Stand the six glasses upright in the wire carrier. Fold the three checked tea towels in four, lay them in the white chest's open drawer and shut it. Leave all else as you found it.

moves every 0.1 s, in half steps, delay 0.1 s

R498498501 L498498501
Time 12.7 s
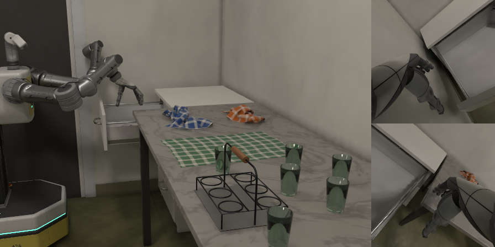C515 R426616786500600500596500526103t509490633i525612635m507613635r489613631e370590702 L373611933500600500403500474104t509510633i525388635m506387635r489387631e355605860

R498496501
R496490502e502496504 L498492501e500494500
R496482502e502486504 L496484502e500486500
R496476502e502478504 L496476502e499478503
R498468501e503472503 L496468502e498472501
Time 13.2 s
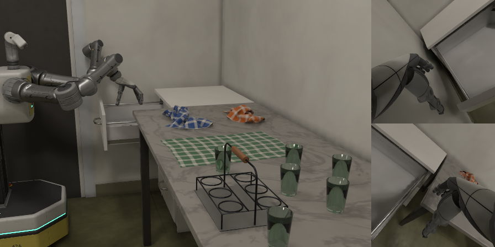C515 R426615786500600500596500526103t509490633i525612635m507613635r489613631e370588702 L373610933499600500403499474104t509510633i525388635m506387635r489387631e356603860

R498462501e503466503 L498462501e500466500
R498456501e504464505 L498456501e501462502
R498452501e504464505 L498454501e501460502
R497448503e504458505 L496452502e501458502
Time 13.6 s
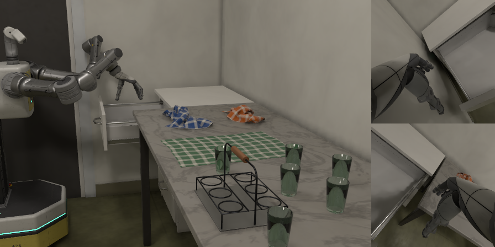C515 R426607786500600500596500526103t509490633i525612635m507613635r489613631e370581702 L373602933499600500403499474104t509510633i525388635m506387635r489387631e356596861

R496456502e503462503 L496458502e501462502
R498464501e502470504 L499466503e500468500
R498468501e503472503 L498470501e499472498
R498464501e503466503 L498464501e500468500
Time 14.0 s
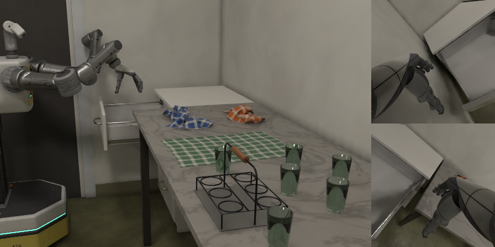C515 R426598786500600500596500526103t509490633i525612635m507613635r489613631e370573702 L373594933500600500403500474104t509510633i525388635m506387635r489387631e356587861

R496464502e502468504 L496464502e500468500
R496466502e503472503 L496468502e500472500
R498466501e503472503 L498468501e499472498
R498462501e503466503 L498464501e499466498
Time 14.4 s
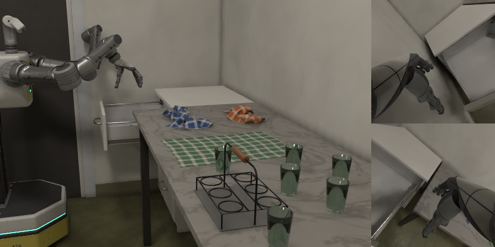C515 R426592786500600500596500526103t509490633i525612635m507613635r489613631e370566702 L373587933500600500403500474104t509510633i525388635m506387635r489387631e356580861

R496458502e503462503 L496458502e500462500
R496456502e503462503 L496458502e500462500
R498458501e503462503 L496460502e500462500
R498460501e503464503 L498462501e500464500
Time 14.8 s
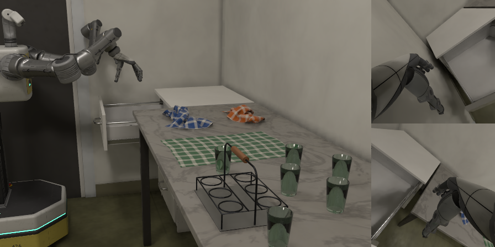C515 R426582786500600500596500526103t509490633i525612635m507613635r489613631e370557702 L373578933500600500403500474104t509510633i525388635m506387635r489387631e356572861

R498462501e503466503 L498464501e500466500
R496464502e503468503 L497464503e500468500
R496462502e503466503 L496464502e500466500
R497462503e504468505 L496464502e500468500
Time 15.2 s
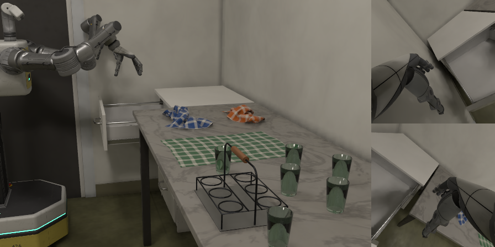C515 R426575786500600500596500526103t509490633i525612635m507613635r489613631e370549702 L373570933499600500403499474104t509510633i525388635m506387635r489387631e356564861

R498464501e504470505 L498466501e500470500
R498466501e503472503 L499466503e500470500
R496464502e503468503 L498464501e500468500
R496464502e503468503 L496464502e500468500
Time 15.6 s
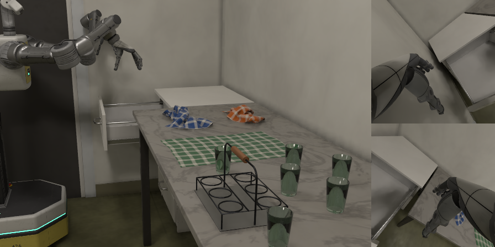C515 R426567786500600500596500526103t509490633i525612635m507613635r489613631e370542702 L373563933499600500403500474104t509510633i525388635m506387635r489387631e356557861

R496464502e503468503 L496466502e499468498
R498460501e503464503 L496462502e500464500
R498460501e504466505 L496462502e500466500
R496462502e504468505 L496464502e500466500
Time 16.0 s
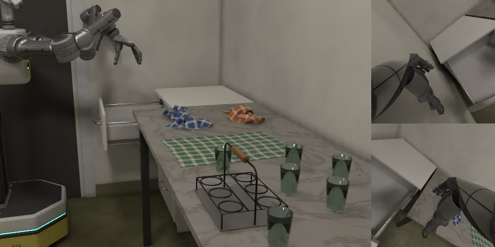C515 R426560786500600500596500526103t509490633i525612635m507613635r489613631e370534702 L373555933500600500403500474104t509510633i525388635m506387635r489387631e356549861

R497462503e504468505 L498464501e500466500
R496464502e503470503 L498466501e500470500
R496468502e503472503 L496470502e498472501
R498462501e503464503 L496462502e500464500
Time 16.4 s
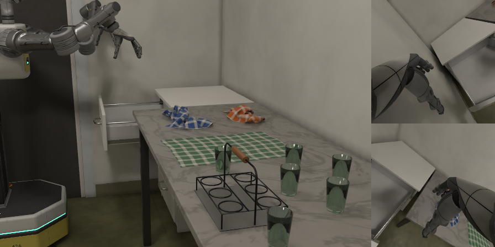C515 R426552786500600500596500526103t509490633i525612635m507613635r489613631e370527702 L373548933500600500403500474104t509510633i525388635m506387635r489387631e356542861

R496460502e504464505 L496460502e500464500
R496460502e503466503 L496462502e500466500
R496462502e504466505 L497462503e500466500
R498460501e504464505 L496460502e500464500
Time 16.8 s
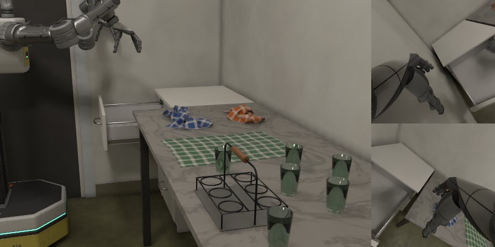C515 R426545786500600500596500526103t509490633i525612635m507613635r489613631e370520702 L373540933500600500403500474104t509510633i525388635m506387635r489387631e356535861

R496460502e504466505 L496462502e500464500
R496462502e504466505 L498464501e500466500
R496464502e504470505 L498466501e500470500
R498466501e504472505 L496468502e500470500
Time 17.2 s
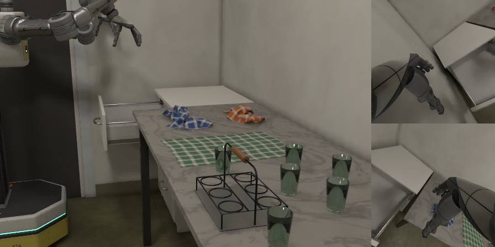C515 R426537786500600500596500526103t509490633i525612635m507613635r489613631e370512702 L373533933500600500403500474104t509510633i525388635m506387635r489387631e356527861

R498468501e504472505 L496470502e499472498
R496470502e503470503 L496470502e497472499
R497474503e503472503 L496476502e497474499
R496482502e503482503 L496482502e498482501
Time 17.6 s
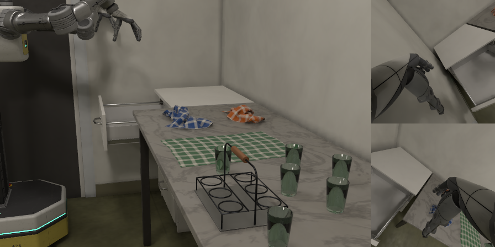C515 R427531786500600500596500526103t509490633i525612635m507613635r489613631e370505702 L373526933499600500403499474104t509510633i525388635m506387635r489387631e356520861

R496490502 Le499492498
hold
hold
hold
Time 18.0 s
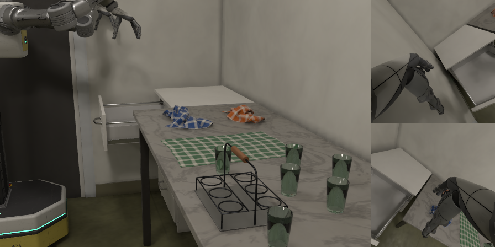C515 R426528786500600500596500526103t509490633i525612635m507613635r489613631e370502702 L373524933500600500403500474104t509510633i525388635m506387635r489387631e355517860

hold
R492494491499508498500
R490492476499518498500
R486488463499526498500
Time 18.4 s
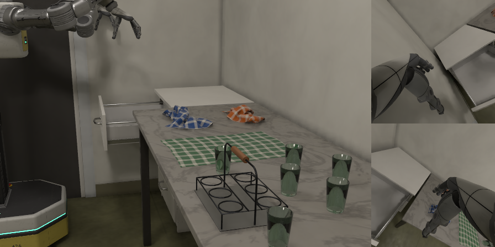C515 R426528785500600500597500523103t509490633i525612635m507613635r489613631e369502702 L373524933499600500403499474104t509510633i525388635m506387635r489387631e355517860

R483486457499530498500 L496496502
R483486455498532496500
R482486453497534497500
R482486453497534499500
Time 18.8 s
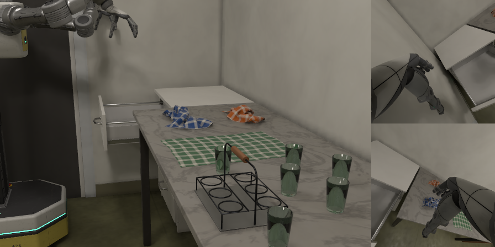C515 R423526775502600499600498500103t509490633i525612635m507613635r489613631e366499697 L373524933500600500403500474104t509510633i525388635m506387635r489387631e355517860

R483486455499534498500
R483486455498534496500
R483486455497532497500
R482486453497532499500
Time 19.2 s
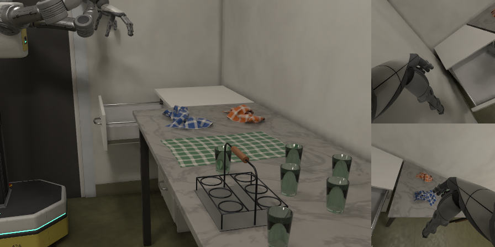C515 R420524765504600498597496475103t509490633i525612635m507613635r489613631e362495693 L373524933499600500403499474104t509510633i525388635m506387635r489387631e355517860

R483486455497534499500e490482491
R483486455497534499500e488474492
R483486455497532499500e483464492
R482486453499532498500e481464491
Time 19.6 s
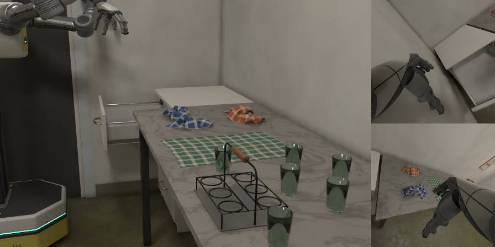C515 R417521755504600496588494452103t509490633i525612635m507613635r489613631e359490691 L373524933500600500403500474104t509510633i525388635m506387635r489387631e355517860

R482486453498534496500e483472492
R483486455497534497500e487472495
R485488454497534499500e488474497
R485486454499534498500e485474496
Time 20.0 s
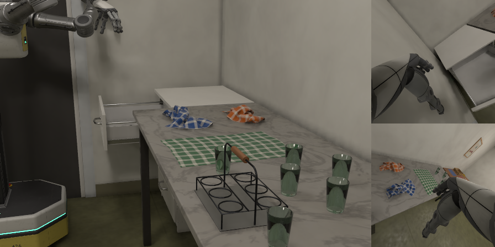C515 R414519744505600494573492432103t509490633i525612635m507613635r489613631e354483688 L373524933500600500403500474104t509510633i525388635m506387635r489387631e355517860

R483486455499532498500e485476496
R484488459497530499500e488478497
R486490463497526499500e489476500
R487490471497522499500e489476500
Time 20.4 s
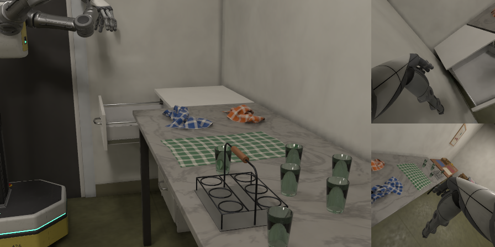C515 R412517734505600492555491417103t509490633i525612635m507613635r489613631e350477686 L373524933500600500403500474104t509510633i525388635m506387635r489387631e355517860

R490490478499516498500e492480501
R493494490499510498500e499490503
hold
hold
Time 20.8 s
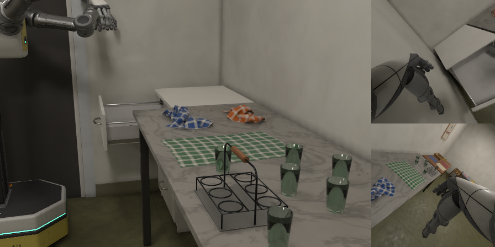C515 R411516730505599491546490412103t509490633i525612635m507613635r489613631e347473686 L373524933500600500403500474104t509510633i525388635m506387635r489387631e355517860

hold
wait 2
R493496503
R493494503
hold
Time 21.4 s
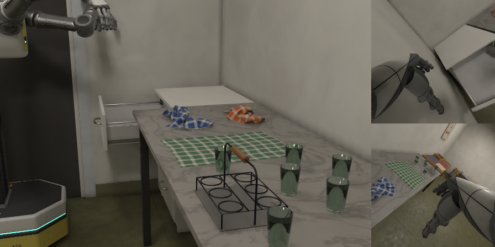C515 R410516730505599491546490412103t509490633i525612635m507613635r489613631e347473686 L373524933500600500403500474104t509510633i525388635m506387635r489387631e355517860

hold
hold
B500499500
B500495500
B500489500
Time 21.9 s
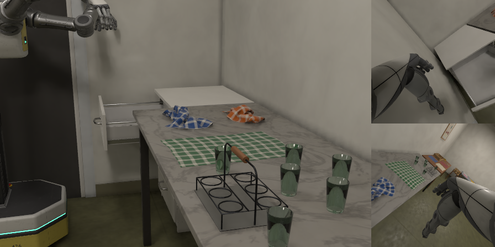C515 R410515730505599491546490412103t509490633i525612635m507613635r489613631e347473686 L373524933500600500403500474104t509510633i525388635m506387635r489387631e356517860

B500482500
B500475500
B500468499
L498498496 B500462499
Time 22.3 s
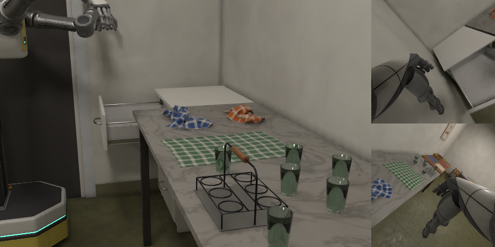C515 R412515724505599491546490412103t509490633i525612635m507613635r489613631e349473679 L375524927500600500403500474104t509510633i525388635m506387635r489387631e357517853

B500457499
B500452500
B500447500
B500443499
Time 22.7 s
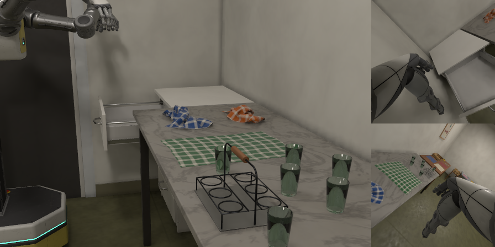C515 R417515703505599491546490412103t509490633i525612635m507613635r489613631e354473661 L381524906500600500403500474104t509510633i525388635m506387635r489387631e362517836

B500440499
B500438499
B500435499
B500433499
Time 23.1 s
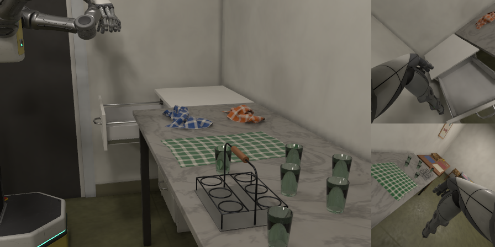C515 R424515678505599491546490412103t509490633i525612635m507613635r489613631e360473637 L388524880500600500403500474104t509510633i525388635m506387635r489387631e369517811

R497498503 B500432499
B500433499
B500434499
B500435499
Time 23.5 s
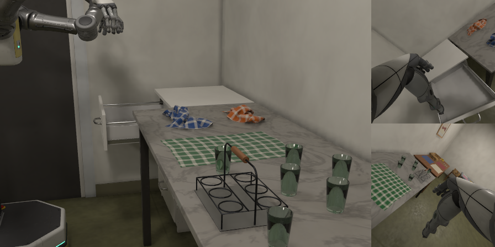C515 R431516649505599491546490412103t509490633i525612635m507613635r489613631e367473609 L396524852499600500403500475104t509510633i525388635m506387635r489387631e376517783

B500437499
B500440499
B500443499
B500447499
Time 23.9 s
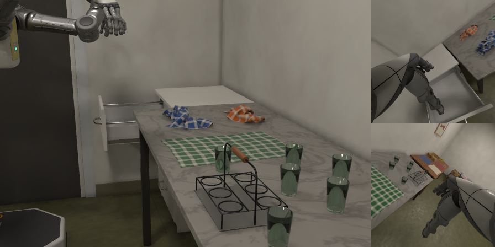C515 R438516623505599491546490412103t509490633i525612635m507613635r489613631e374473583 L403524826499600500403500475104t509510633i525388635m506387635r489387631e384517757

B500452500
B500457500
B500463499
B500469499
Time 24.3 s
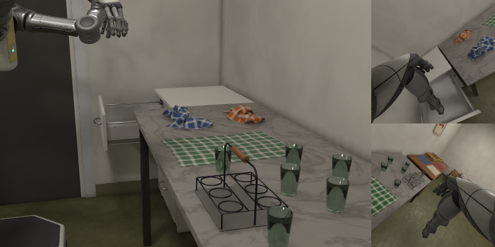C515 R443516604505599491545490411103t509490633i525612635m507613635r489613631e379473563 L408524807499600500403500475104t509510633i525388635m506387635r489387631e389517737

B500476500
B500482500
B500488500
hold
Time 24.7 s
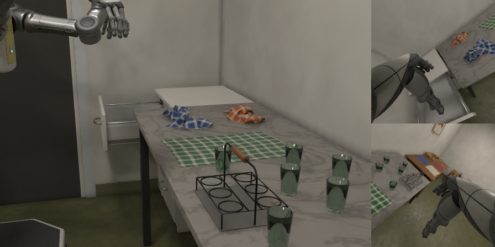C515 R445516594505599491545490411103t509490633i525612635m507613635r489613631e382473552 L411524797499600500403500475104t509510633i525388635m506387635r489387631e392517726

B500497500
B501494500
B502488500
B503483500
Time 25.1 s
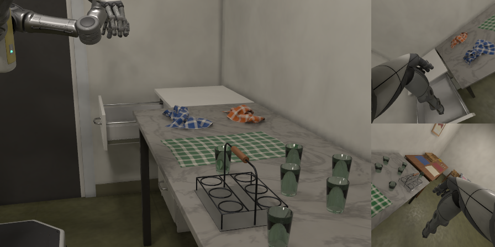C515 R446515594505599491545489412103t509490633i525612635m507613635r489613631e382473549 L411524796500600500403500475104t509510633i525388635m506387635r489387631e393517724

B504478500
B505473501
B506468501
B507464500
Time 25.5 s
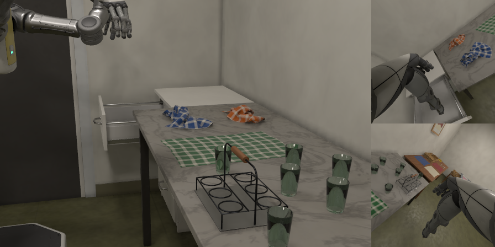C515 R449516585505599491545490411103t509490633i525612635m507613635r489613631e386473541 L415524788500600500403500475104t509510633i525388635m506387635r489387631e396517715

B508460500
B508456500
B509452501
B510448501
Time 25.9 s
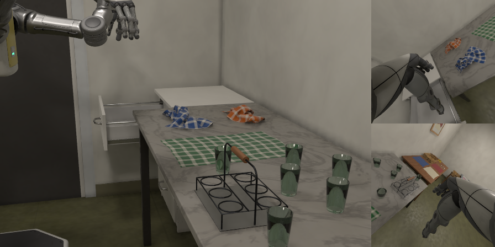C515 R457515570505599491545490412103t509490633i525612635m507613635r489613631e393473526 L422524773500600500403500475104t509510633i525388635m506387635r489387631e404517700

B510445501
B510443500
B511440500
B512437500
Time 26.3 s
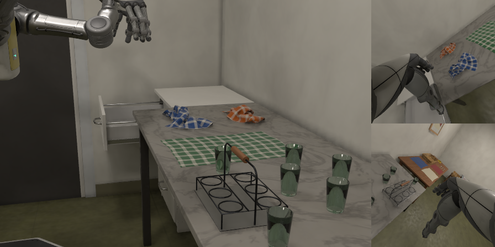C515 R468516546505599491546490412103t509490633i525612635m507613635r489613631e404473505 L433524748500600500403500475104t509510633i525388635m506387635r489387631e413517679

B512435501
B512434501
B513432501
B513432501
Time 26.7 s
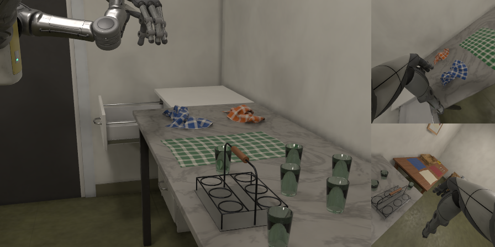C515 R481516520505599491546490412103t509490633i525612635m507613635r489613631e416473480 L445524723499600500403500475104t509510633i525388635m506387635r489387631e425517654

B513431501
B513431500
B513431500
B513432501
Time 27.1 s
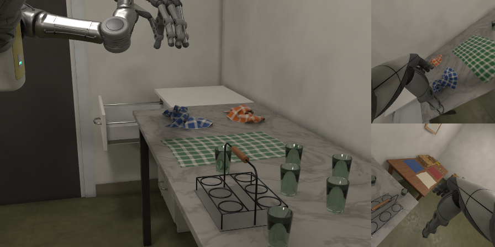C515 R494516494505599491546490412103t509490633i525612635m507613635r489613631e429473453 L458524696500600500403500474104t509510633i525388635m506387635r489387631e438517627

B513432501
B512434500
B512435500
B512438501
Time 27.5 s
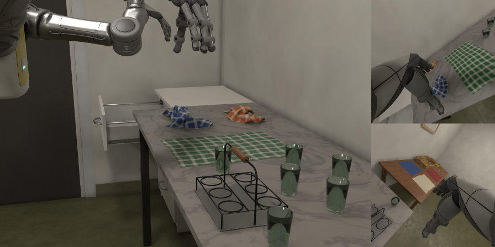C515 R507516468505599491546490412103t509490633i525612635m507613635r489613631e442473427 L470524670499600500403499474104t509510633i525388635m506387635r489387631e451517601

B511440501
B510443501
B510446500
B510449500
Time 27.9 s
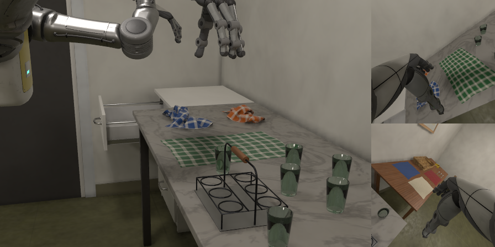C515 R518516445505599491546490412103t509490633i525612635m507613635r489613631e454473403 L481524647499600500403500474104t509510633i525388635m506387635r489387631e462517578

B509453500
B508457501
B507461501
B507465501
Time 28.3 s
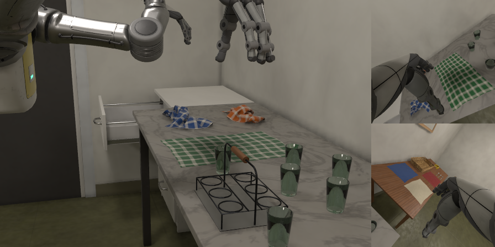C515 R527516427505599491546490412103t509490633i525612635m507613635r489613631e463473385 L490524629499600500403499474104t509510633i525388635m506387635r489387631e471517559

B506470500
B505474500
B504479500
B503484500
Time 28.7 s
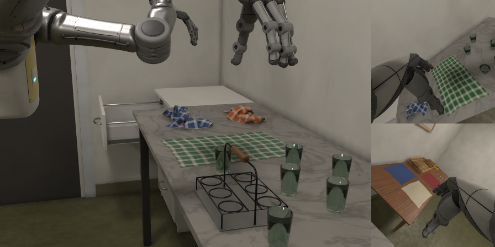C515 R532516416505599491547490412103t509490633i525612635m507613635r489613631e469473373 L495524618499600500403499474104t509510633i525388635m506387635r489387631e477517547

B502489500
hold
hold
hold
